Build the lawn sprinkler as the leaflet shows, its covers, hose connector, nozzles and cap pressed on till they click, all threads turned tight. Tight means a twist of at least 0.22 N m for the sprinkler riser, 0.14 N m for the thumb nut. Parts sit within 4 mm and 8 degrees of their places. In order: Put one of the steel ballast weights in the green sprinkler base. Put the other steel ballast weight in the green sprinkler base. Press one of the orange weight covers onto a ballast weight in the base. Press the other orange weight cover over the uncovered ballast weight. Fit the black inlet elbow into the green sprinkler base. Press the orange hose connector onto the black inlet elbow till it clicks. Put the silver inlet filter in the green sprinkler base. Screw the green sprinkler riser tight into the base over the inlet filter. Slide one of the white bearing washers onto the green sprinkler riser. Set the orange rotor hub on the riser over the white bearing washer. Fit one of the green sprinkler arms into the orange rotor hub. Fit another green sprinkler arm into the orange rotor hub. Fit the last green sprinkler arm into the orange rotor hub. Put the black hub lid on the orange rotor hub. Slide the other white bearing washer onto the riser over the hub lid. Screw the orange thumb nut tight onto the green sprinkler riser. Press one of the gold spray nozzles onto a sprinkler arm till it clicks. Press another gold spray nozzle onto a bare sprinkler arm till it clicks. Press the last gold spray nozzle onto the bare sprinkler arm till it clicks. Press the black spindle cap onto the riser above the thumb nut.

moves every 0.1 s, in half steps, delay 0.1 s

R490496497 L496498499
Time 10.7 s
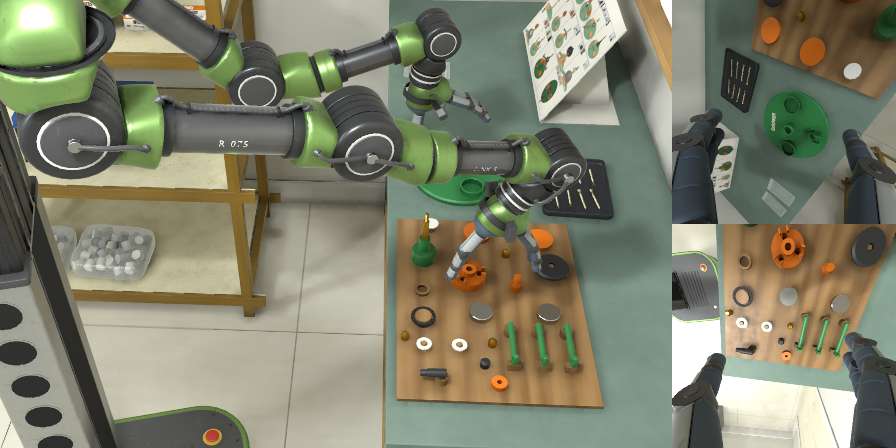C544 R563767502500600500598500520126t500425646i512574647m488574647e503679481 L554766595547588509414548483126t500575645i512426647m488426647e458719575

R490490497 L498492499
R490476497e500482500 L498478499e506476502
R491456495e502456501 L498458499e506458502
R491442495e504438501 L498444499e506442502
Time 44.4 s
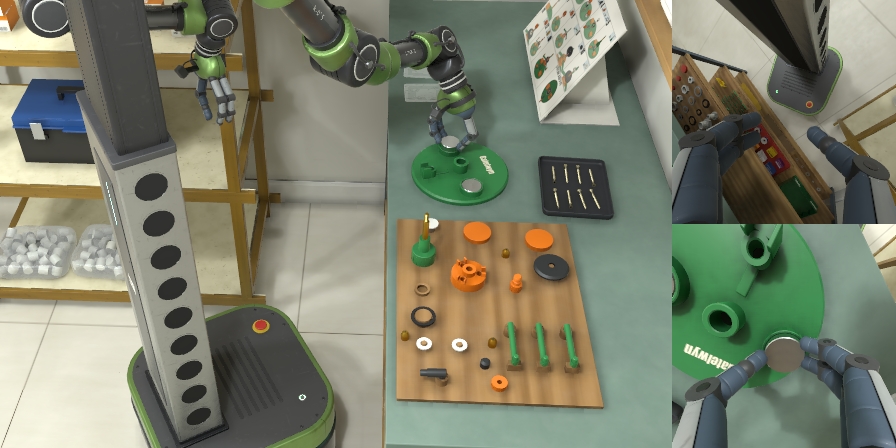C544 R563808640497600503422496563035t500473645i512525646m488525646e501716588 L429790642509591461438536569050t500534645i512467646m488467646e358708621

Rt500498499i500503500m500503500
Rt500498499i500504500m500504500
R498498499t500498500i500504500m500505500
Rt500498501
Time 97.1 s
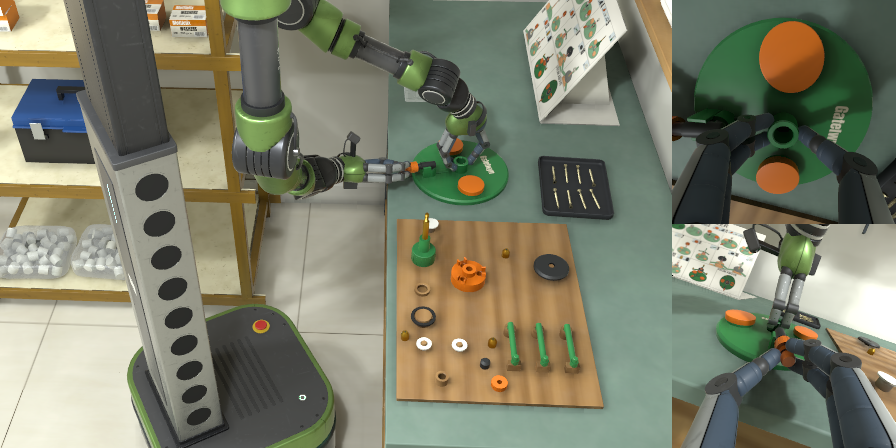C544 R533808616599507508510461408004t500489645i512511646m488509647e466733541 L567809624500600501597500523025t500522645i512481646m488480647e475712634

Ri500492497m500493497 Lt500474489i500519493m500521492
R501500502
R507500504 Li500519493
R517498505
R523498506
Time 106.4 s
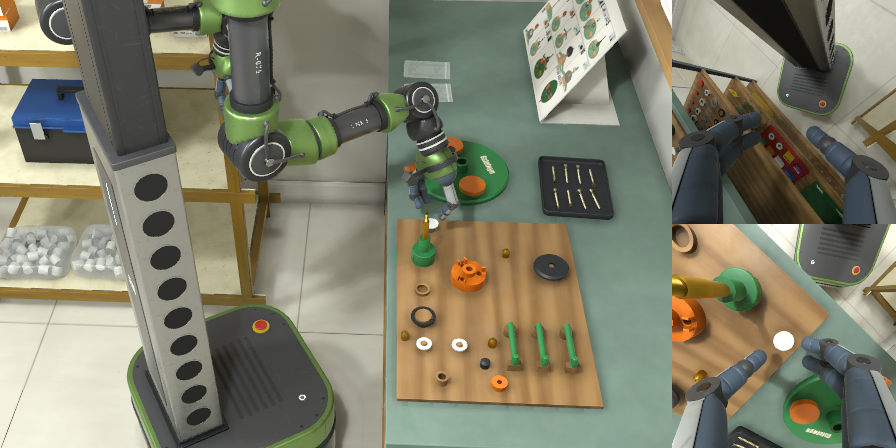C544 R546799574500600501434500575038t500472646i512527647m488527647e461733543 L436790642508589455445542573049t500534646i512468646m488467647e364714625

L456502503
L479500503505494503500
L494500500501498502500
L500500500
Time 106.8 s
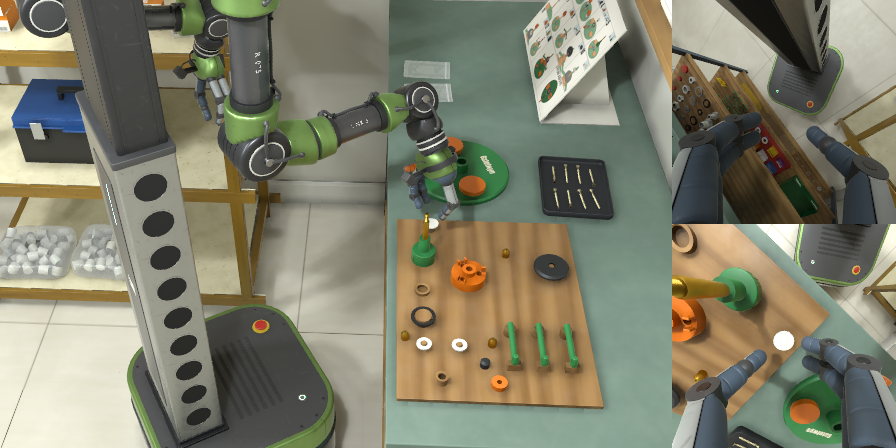C544 R546799574500600500434500575038t500472646i512527647m488527647e461733543 L428790642510592461438536569049t500534646i512468646m488467647e357707621

L500500500
hold
hold
hold
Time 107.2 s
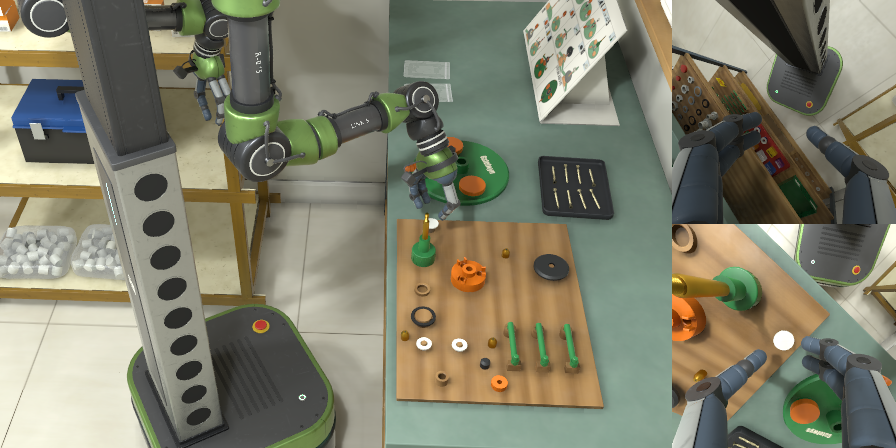C544 R546799574500600500434500575038t500472646i512527647m488527647e461733543 L428790642509592461437536569049t500534646i512468646m488467647e357708621

hold
L502500499
R501500498
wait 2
R500500500
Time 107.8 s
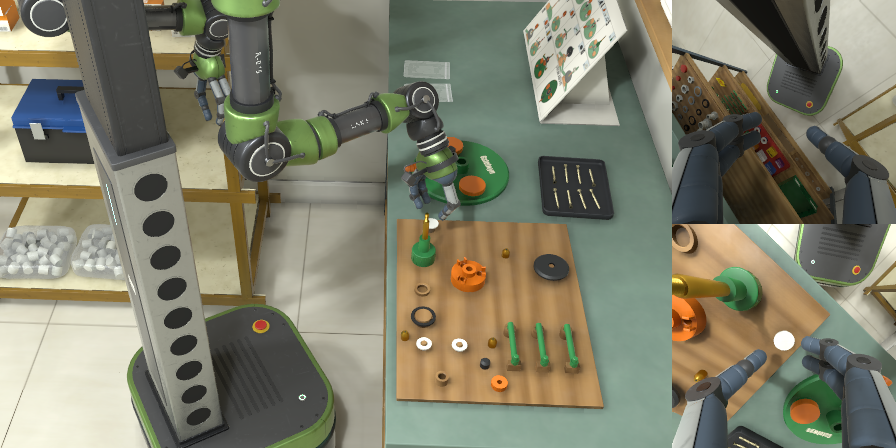C544 R546799574500600500434500575038t500472646i512527647m488527647e461733543 L428790642509592461437536569049t500534646i512468646m488467647e357708622

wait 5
R501510498
R501522498499500502500
R501536498
R500540500
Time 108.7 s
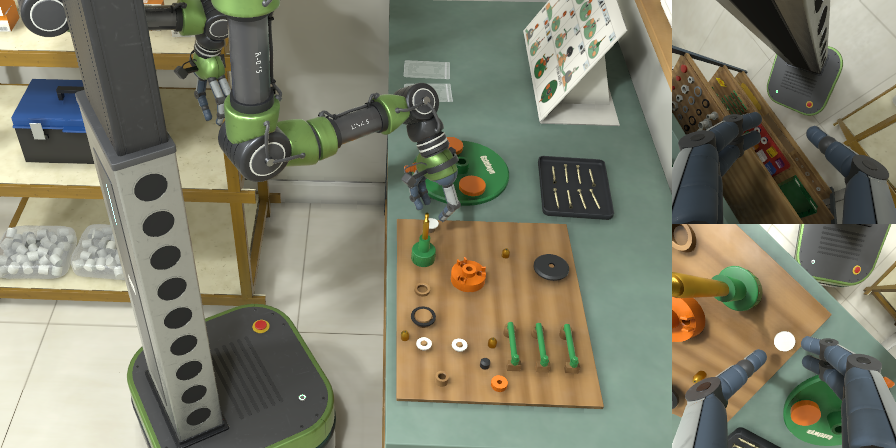C544 R546800574500600500434500575038t500472646i512527647m488527647e461733543 L428790642509592461437536569049t500534646i512468646m488467647e357708622

R500540500
R500534500
R498528499
R500520500
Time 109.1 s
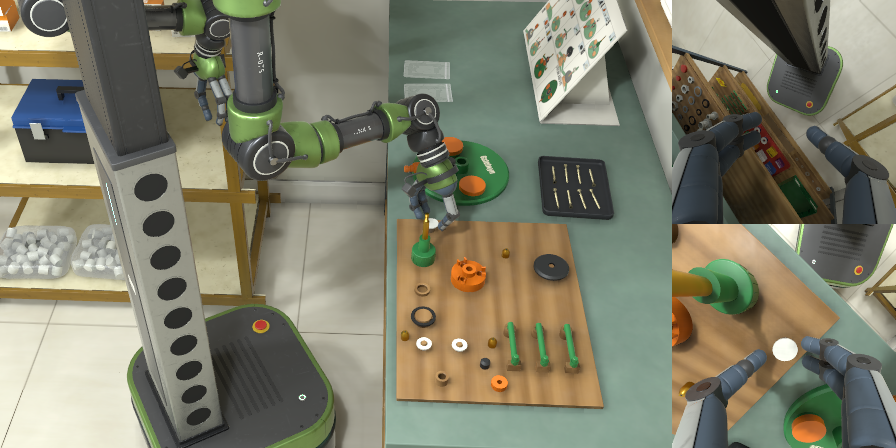C544 R546807574499600500434500575038t500472646i512527647m488527647e463733544 L428790642509592461437536569049t500534646i512468646m488467647e357708622

hold
hold
hold
Rt500505500i500496500m500496500
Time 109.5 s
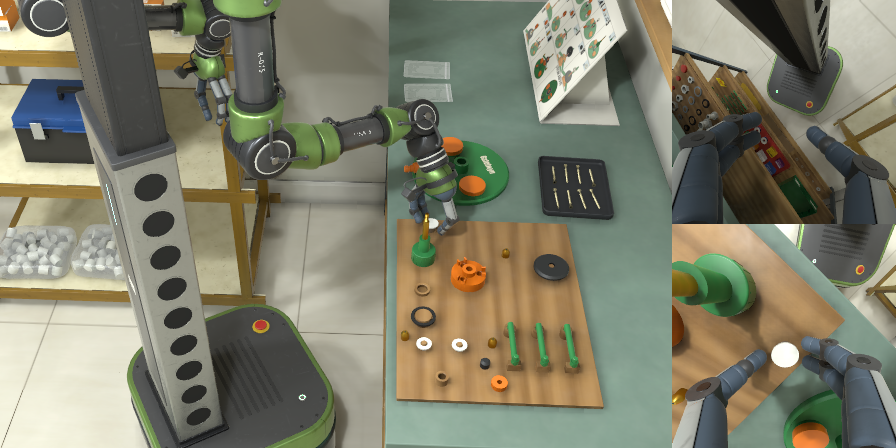C544 R546809574499600500434500575038t500472646i512527647m488527647e463733544 L428790642509592461437536569049t500534646i512468646m488467647e357708622

Ri500495500m500495500
Rt500505500i500495500m500495500
Rt500505500i500495500m500495500
Rt500505500i500495500m500495500
Rt500505500i500495500m500495500
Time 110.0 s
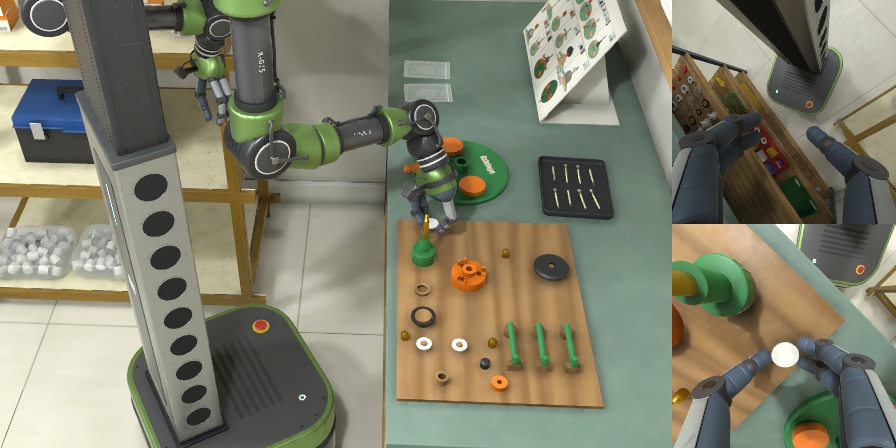C544 R546809574499600500434500575025t500479646i512521647m488521647e463733544 L428790642509592461437536569049t500534646i512468646m488467647e357708622

Rt500501500i500499500m500499500
Rt500505498i500497499m500497499
Rt500508497i500494498m500495498
Rt500510496i500493497m500493497
Rt500508497
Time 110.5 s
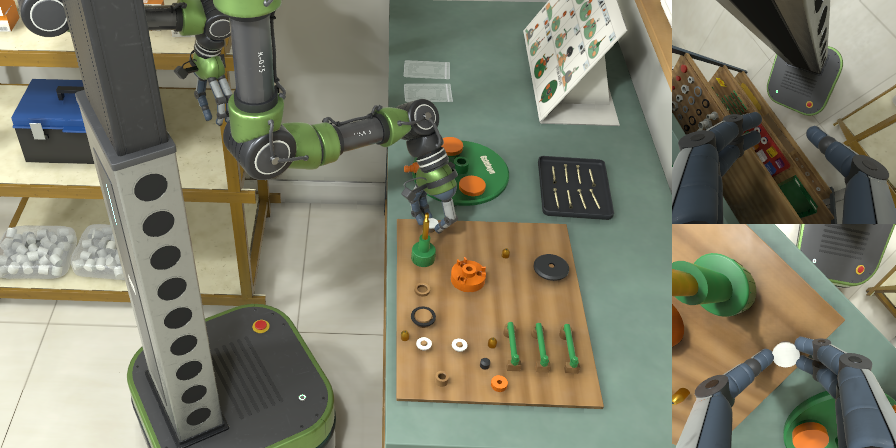C544 R546809574499600500434500575022t500480646i512520647m488520647e463733544 L428790642509592461437536569049t500534646i512468646m488467647e357708622

Rt500509497i500492498m500493498
Ri500492498
hold
hold
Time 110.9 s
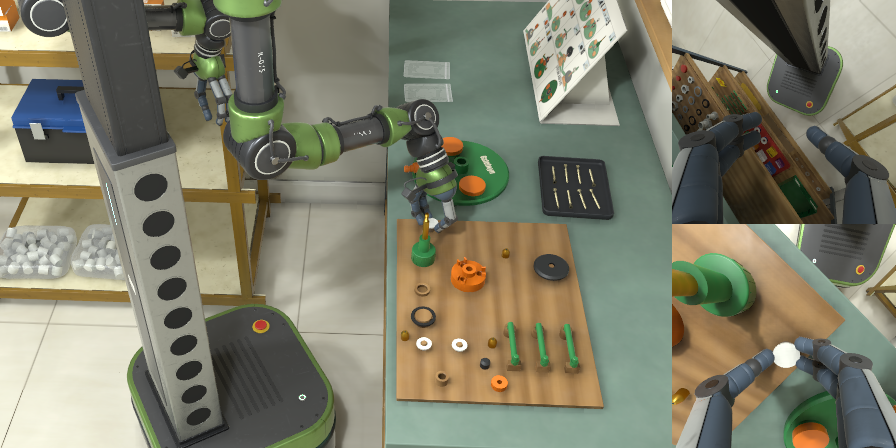C544 R546809574499600500434500575022t500481645i512520647m488520646e463733544 L428790642509592461437536569049t500534646i512468646m488467647e357708622

R499488498
R500474500
R502456507
R507446521500498500500
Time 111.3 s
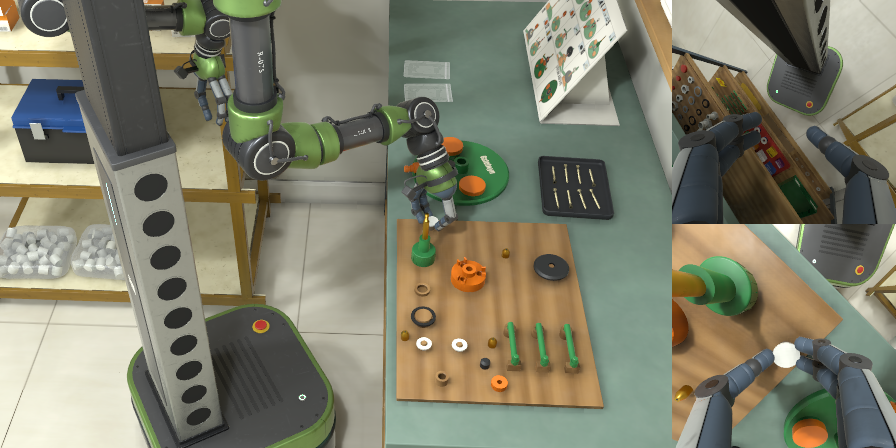C544 R546807574500600500434500575022t500481645i512520647m488520646e463733544 L428790642509592461437536569049t500534646i512468646m488467647e357708622

R520448549500494500500
R534458580500492500500
R546468606500490500500
R550476615500488500500
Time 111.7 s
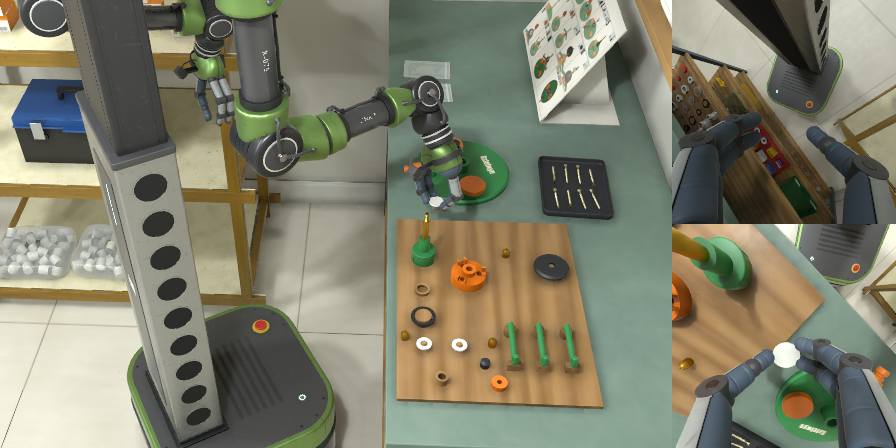C544 R550799582500600500432500573022t500481645i512520647m488520646e466733546 L428790642509592461437536569049t500534646i512468646m488467647e357708622

R551478619500486500500
R551480617500486500500
R549480617500488500500
R548482614500488500500
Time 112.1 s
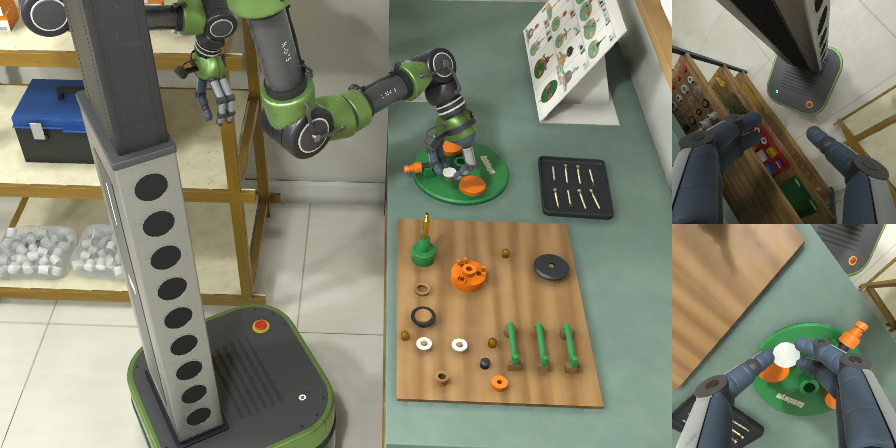C544 R558796602500600499426500568022t500481645i512520647m488520646e479732557 L429790642509592461437536569049t500534646i512468646m488467647e357708622

R544492607502490501500
R539504593502490501500
R528520566
R516528540
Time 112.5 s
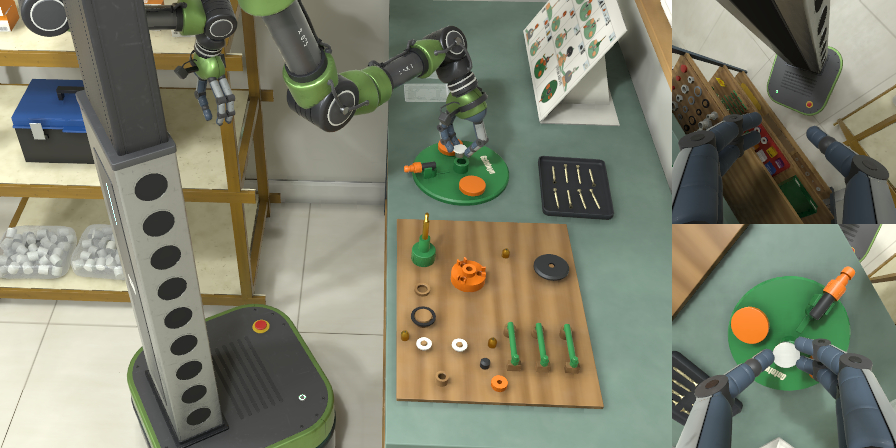C544 R566795619499600499422500563022t500481645i512520647m488520646e491727570 L429790642509592461437536569049t500534646i512468646m488467647e357708622

R506524516
hold
R500504500
hold
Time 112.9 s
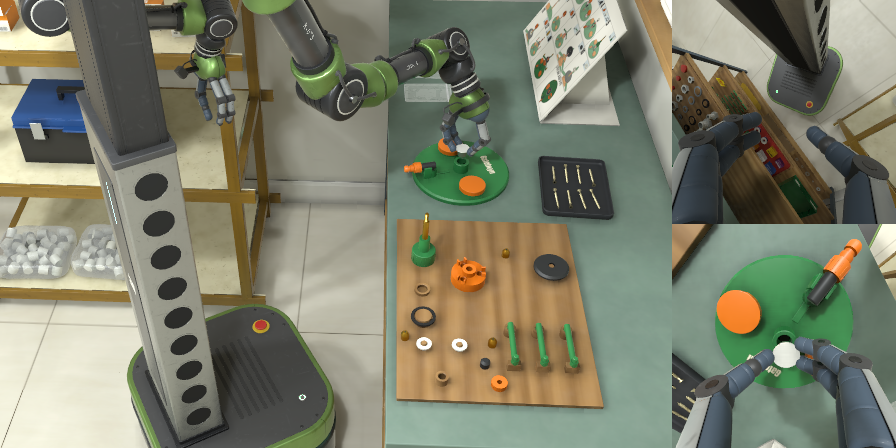C544 R567799623499600500422500562022t500481645i512520647m488520646e494724574 L429790642509592461437536569049t500534646i512468646m488467647e357708622

hold
hold
hold
R499498498
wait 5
R499506498501500502500
